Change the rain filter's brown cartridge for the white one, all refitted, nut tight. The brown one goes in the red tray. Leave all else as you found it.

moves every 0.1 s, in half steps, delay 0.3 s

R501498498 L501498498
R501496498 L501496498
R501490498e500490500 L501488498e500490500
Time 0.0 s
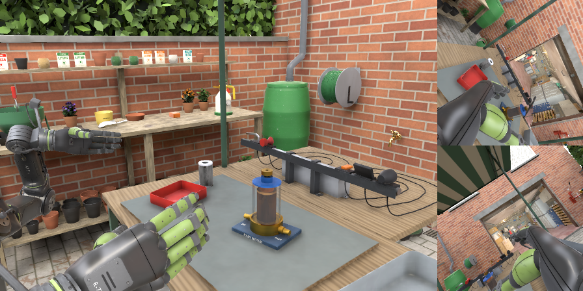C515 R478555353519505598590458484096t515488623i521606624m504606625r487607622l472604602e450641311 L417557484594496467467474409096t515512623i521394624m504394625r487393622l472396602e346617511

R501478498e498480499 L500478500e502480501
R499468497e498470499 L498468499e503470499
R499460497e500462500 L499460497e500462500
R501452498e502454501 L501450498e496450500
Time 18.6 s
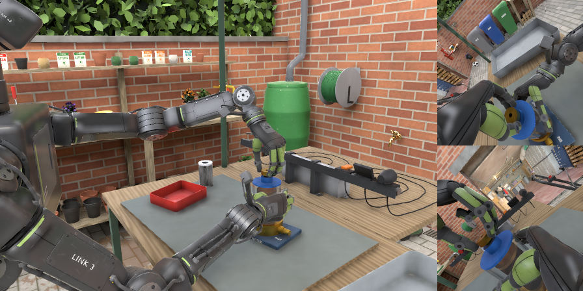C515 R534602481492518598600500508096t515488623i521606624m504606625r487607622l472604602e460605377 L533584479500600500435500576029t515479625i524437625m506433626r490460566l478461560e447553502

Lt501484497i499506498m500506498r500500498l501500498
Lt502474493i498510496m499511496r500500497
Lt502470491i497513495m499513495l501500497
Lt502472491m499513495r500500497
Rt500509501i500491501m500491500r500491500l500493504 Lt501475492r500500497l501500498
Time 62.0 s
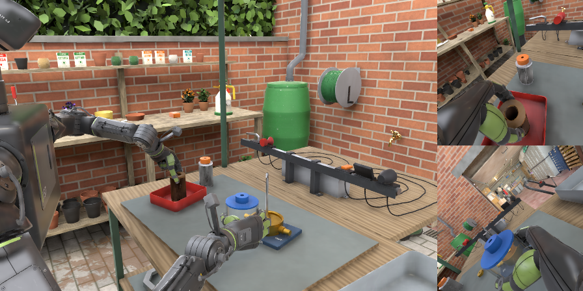C515 R514603448492518598600499508075t515502624i521592625m504592625r487594622l472591608e452611336 L461609543536593499498500400054t516492625i524424626m506423626r490457556l478458551e370557542

L539440556500496500500m500496500l501500504
L553460574500496500500t500497500r500500504l500500503
L558476584501496498500r500500502l500500502
Rt501534497i499483500l501499500 L557488585503496500500r500500502
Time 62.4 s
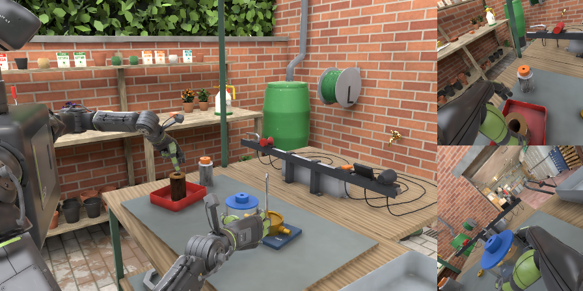C515 R514602448492518598600499508075t515502624i521592625m504592625r487594622l472591608e452611336 L463597547536593499499500400082t515503624i524407625m507406626r490459560l478459554e372556542

L555502581503496500500
L550514575r500500502l501500501
L536522553501498498500e542508493
L521526531r500501501
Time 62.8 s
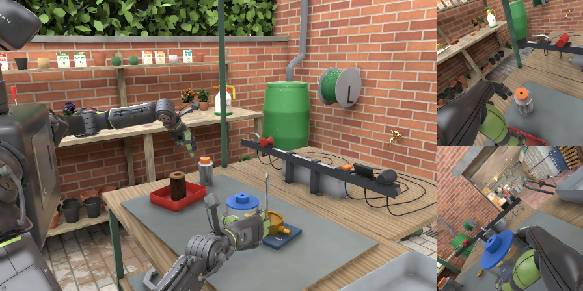C515 R514603448492518598600500508075t515502624i521592625m504592625r487594622l473591608e452611336 L475592565535594500502499400080t515500625i524406626m507406625r490459564l478460558e383560541

L508516512504498498500l500501501
hold
hold
L497496497500500500500
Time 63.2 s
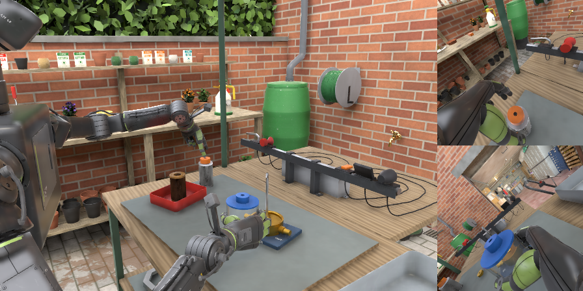C515 R514603448492518598600500508075t516501624i521592625m504592625r487593622l473591609e452611336 L484597578535594500503499400079t515500624i524406626m507406625r490459566l479460559e392562540

hold
hold
Rt499534497 L498506499t500496500i500504500m500505500
L498518499
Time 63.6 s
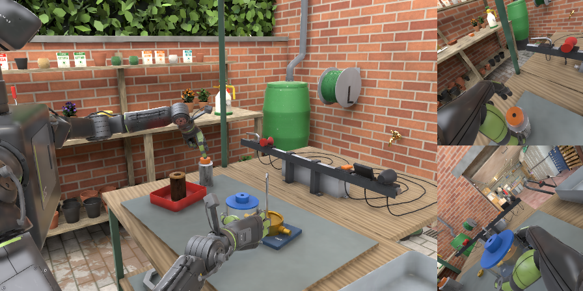C515 R514603448492518598600499508075t516501624i521592625m504592625r487593622l473591609e452611336 L484598578536593501504500400080t515500624i524406626m507406625r490460566l478461560e392562540

L498528499t500496500i500504500m500505500
L498532499t500496500i500504500m500505500
L498532496t500496500i500505500m500505500
L498528496t500496500m500505500
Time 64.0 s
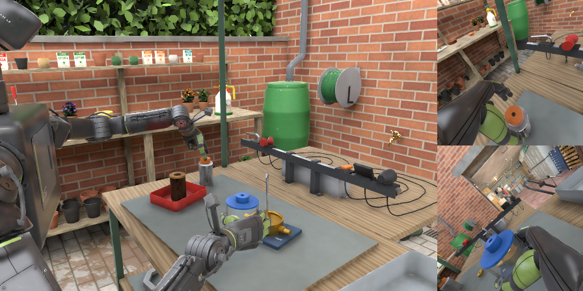C515 R514603448492518598600499508075t516501624i521592625m504592625r487593622l473591609e452611336 L484601578536593501504500400072t515497625i524409626m506410625r490460566l478461560e392563540

Rt498534497 L500522497t500496500i500505500m500505500
L498514499t500496500i500505500m500505500
Lt500496500i500505500m500505500
L498498496t500496500i500505500m500505500
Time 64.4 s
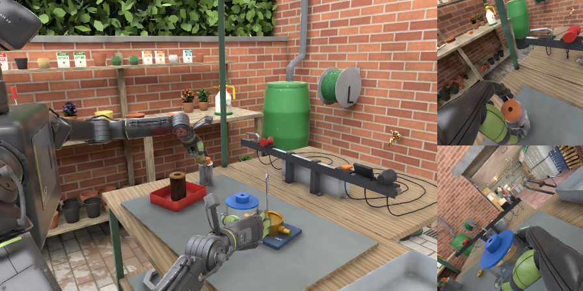C515 R514603448492518598600499508075t516501624i521592625m504592625r487593622l473591609e452611336 L484608579535593501504500400063t515493624i524414626m506416625r490460566l478461560e391566539

Lt500496500i500505500m500505500
Lt500501500i500505500m500501500
Lt499500500i500501500
Lt500493500i499502500m500503499r500500499l501500499
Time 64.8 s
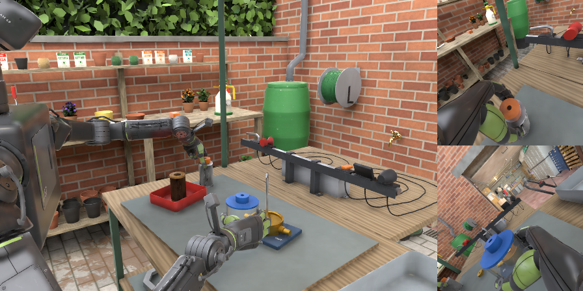C515 R514603448492518598600499508075t516501624i521592625m504592625r487593622l473591609e452611336 L484610579536593501504500400054t515489625i524420626m506420626r490460566l478461560e392566539

Lt501486499i499504499m500506498r500500497l501500497
Lt501483498i499506499m500508498
L498492499t501485498i499507499r500500497
L498476499t501485498i499508499m500509498r500500497l501500497
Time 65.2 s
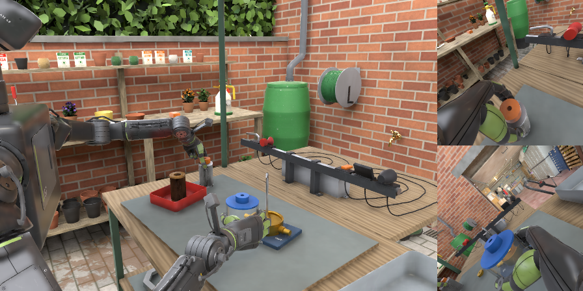C515 R514603448492518598600499508075t515501624i521592625m504592625r487593622l473591609e452611336 L484610578536593501504500400053t515489625i524422626m506421625r490460566l479461559e392566539

L498452496
L504428485500506500500r500500497
L510414472500514500500r500499497l500500498
L520412454500516500500
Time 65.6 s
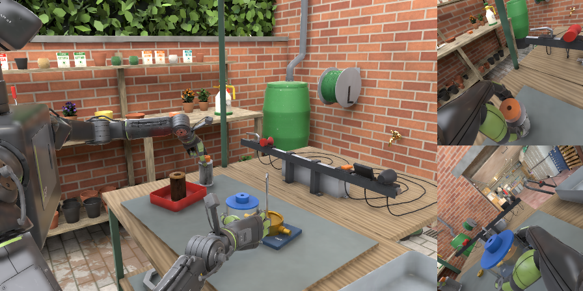C515 R514603448492518598600499508075t515501624i521592625m504592625r487593622l473591609e452611336 L484607579536593501504500400051t515488624i524422625m506422625r490460562l479461555e392566539

Rt497534497i500483500m501491499 L527422442500516500500
L534430430500518500500r500499498l500499498e531480497
L537436424500518500500
L536442421500516500500
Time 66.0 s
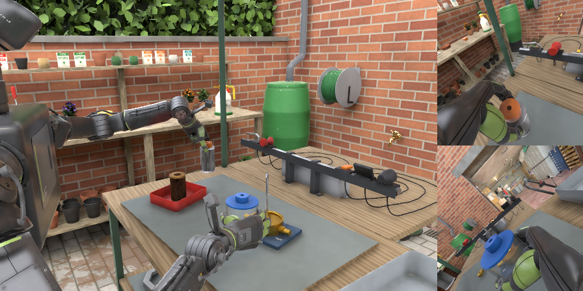C515 R514603448492518598600499508075t515501624i521592625m504592625r487593622l473591609e452611336 L488589571536593498494500400051t515488624i524422625m506422625r490460559l479461553e393562540

L539448418500516500500r500499499l500499499
L540454417500518500500
Rt500534497l500499501 L542456415500518500500
L540458414501516498500t500485498i500507499r499499499l500499500
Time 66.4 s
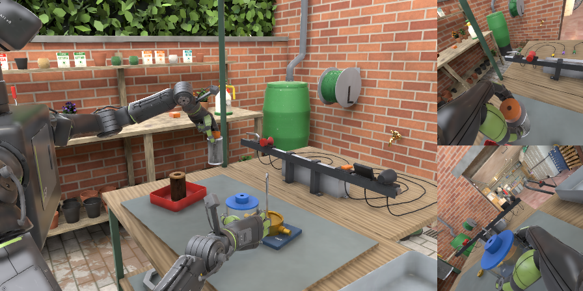C515 R514603448492518598600499508075t514501624i521591625m504592625r487594622l473592608e452611336 L496577555535593493481500402051t515488624i524422625m506422625r490459557l479460551e401558539

L541462412501516498500e553484476
L543464411500516500500
L543464411500518500500
L544470409500518500500
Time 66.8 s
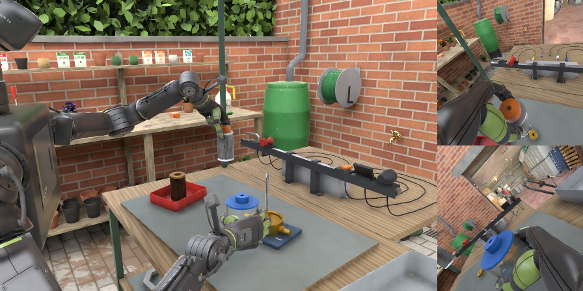C515 R514603448492518598600499508075t514502624i521592625m504593625r487594622l472592608e452611336 L506568536534593489469500405051t515488624i524422625m506422625r490458556l478459551e412557534

L543472411500516500500
L543472411498516499500
L543476411498516499500e551480457
Rt501533498r500494501l500497501 L544478409501518498500e548480454
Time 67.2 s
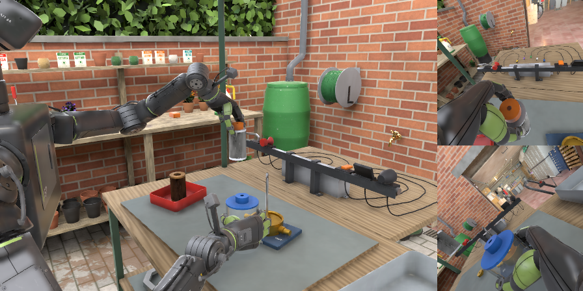C515 R514603448492518598600499508075t514502624i521592625m504593625r487594622l472592608e452611336 L516562517532594485457500410051t515488624i524423625m507422625r489458556l478458551e424553528

L542480408501518498500e552482447
L541486412500516500500e547484446
L538494420500514500500e539488449
L527502439500512500500t502484498r500499500
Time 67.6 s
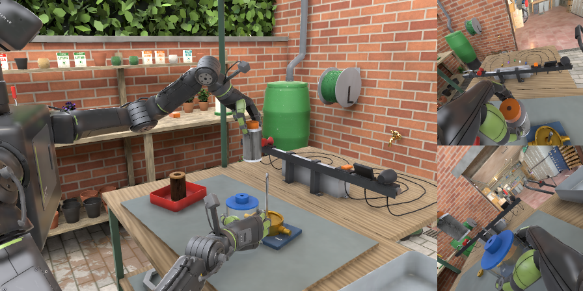C515 R514603448492518598600500508075t514502624i521592625m504593625r487594622l472592608e451611336 L526557497530593481445500416051t515488624i524423625m507422625r489458556l478458551e436549518

Rt502534497r501495500l500498501 L515508463500508497500
L506508484
hold
Rm500491500l500499500 L497496500500500500500
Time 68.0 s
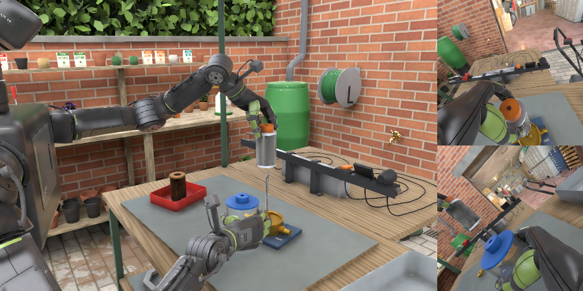C515 R514603447492518598600499508076t514501624i521591625m504592625r487594622l472591608e451611336 L533557481527594478437500422051t515488624i524423625m507422625r490457556l478458551e444547507

hold
L497496500
hold
hold
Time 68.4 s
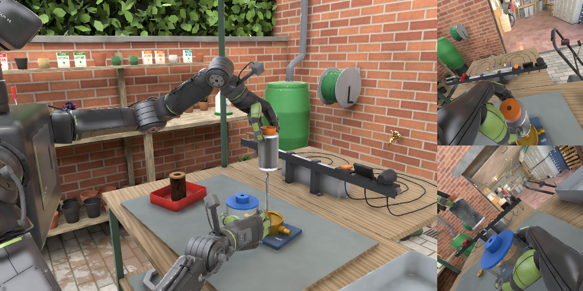C515 R514603447492518598600499508075t515502624i521592625m504593625r488593622l472591609e451611336 L534558480528593477436500423051t515488624i524422625m507422625r490457556l478458551e445548506

L496498502
L495498503
hold
hold
Rt499534497r500495500l501500500
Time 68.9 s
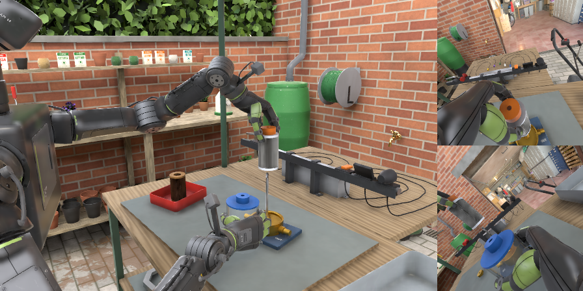C515 R514603447492518598600500508075t516502624i521592625m504592625r488593622l472591609e451611336 L534558480528593477436500423051t515488624i524422625m507422625r490457556l478458551e445548506

hold
L498508499
L498528499
L497552500
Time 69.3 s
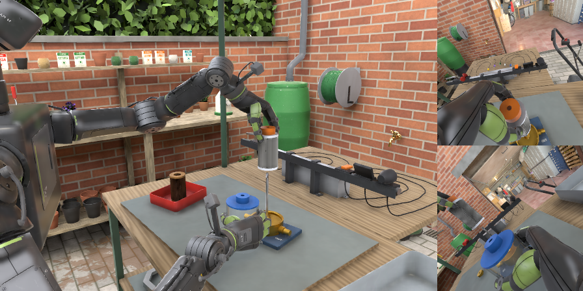C515 R514603447492518598600499508075t516502624i521592625m504592625r487593622l472591609e451611336 L534558480528593477436500423051t515488624i524422625m507422625r490457556l478458551e445548507

L497574500
L498582499
L498580499e489540507
L496562499
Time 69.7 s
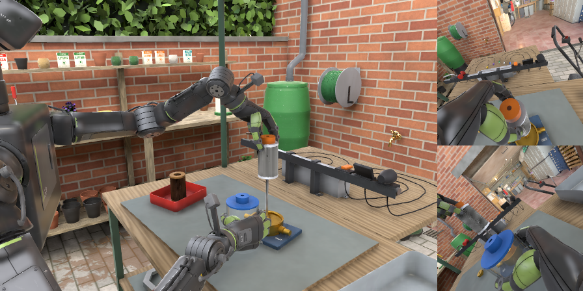C515 R514603447492518598600499508075t515502624i521592625m504593625r487593622l473592608e451611336 L534567480528593478437500423051t515488624i524422625m507422625r490457556l478458551e444552508

L496544499
L498528499
L497522500
L496516499
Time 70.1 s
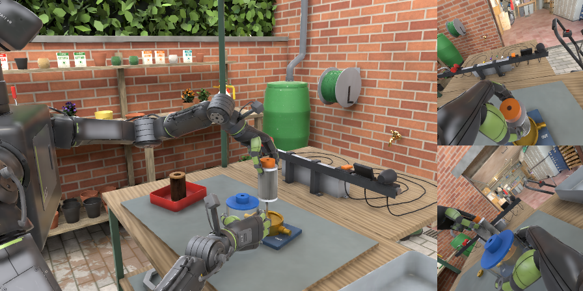C515 R514603447492518598600500508075t515502624i521592625m504593626r487593622l473592608e451611336 L534583480528593478437500423051t515488624i524422625m507422625r490457556l478458551e441561509

hold
hold
hold
hold
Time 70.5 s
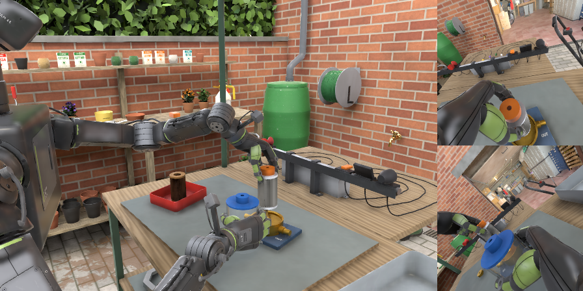C515 R514603447492518598600499508075t515502624i521592625m504593626r487593622l473592608e452611336 L534588480528593478437500423051t515488624i524422625m507422625r490457556l478458551e441564509

L497520500
L499542502
L499546502
L497538500
L496530499
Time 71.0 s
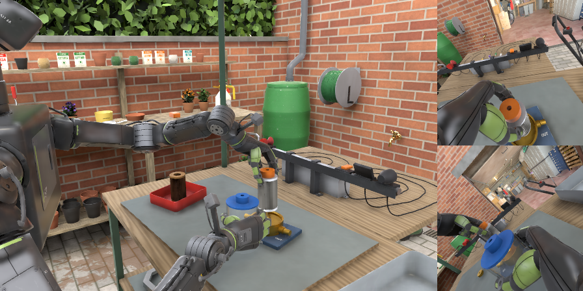C515 R514603447492518598600499508075t515502624i521592625m504593626r487593622l473592608e452611336 L534591480528593478437500423051t515488624i524422625m507422625r490457556l478458551e440565509

L498522499m499508499
L498510499
hold
hold
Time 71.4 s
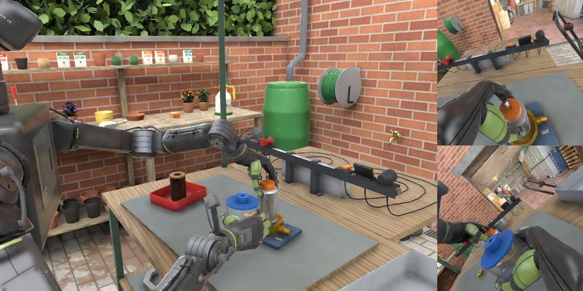C515 R514603447492518598600499508075t515502624i521592625m504593626r487593622l473592608e452611336 L534600480528593478437500423051t515488624i524422625m507422625r490457556l478458551e439570509

hold
L498498499
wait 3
Rt499533497l499499500 Lt501487499m500506499
L498502499500502500500t500495500i500503500m500503500
Lt500501500i500499500m500499500
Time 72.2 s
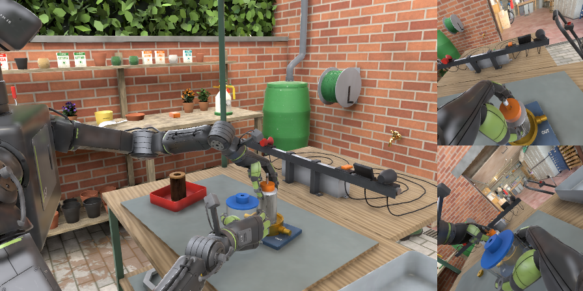C515 R514603447492518598600499508075t515502624i521592625m504593626r487593622l473592608e452611336 L534600481528593478437500423051t515488624i524422625m506422626r490457556l478458551e439571509

L497498500t500503500i500497500m500497500
L498480499t500504500i500495500m500495500
L498454499t500510500i500488500m500487500r500502503l501502502
L497426500t500508500i500490500m500490500r500501503l500501503
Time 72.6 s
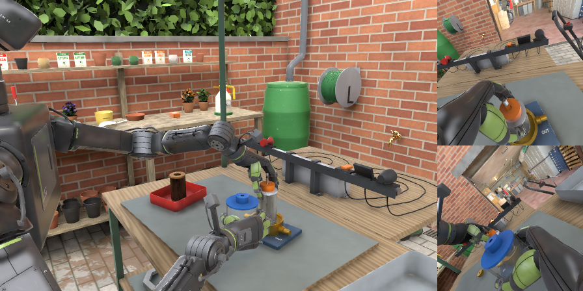C515 R514603447492518598600499508075t515502624i521592625m504592626r487593622l472591609e452611336 L534600480528593478436500423053t516489624i524421625m506421626r490457556l478458551e439571509

R496492499 L496414502t500504500r500502507l501502506
R496476499 L491426511500500503500l500500504
R500454500 L486450527503500505500i499500500m501500500r500500504l500500502
R502428504 L475482555506500508500r500500502l500500502e481482529
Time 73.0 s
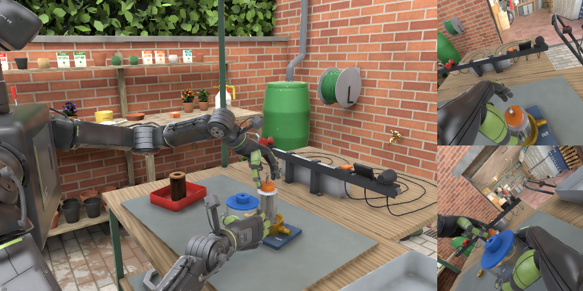C515 R514603447492518598600500508075t515502624i521592625m504592626r487593622l472591609e452611336 L534589481528593477436500423073t515498624i524410625m506410626r490458559l478460553e440567509

R504410511 L466510579508502509500r500500502e467492543
R508402522 L460528589508502509500
R516402531 L459540588510502510500l501500501
R524410540 L461546585508502512500r500501501l501500501
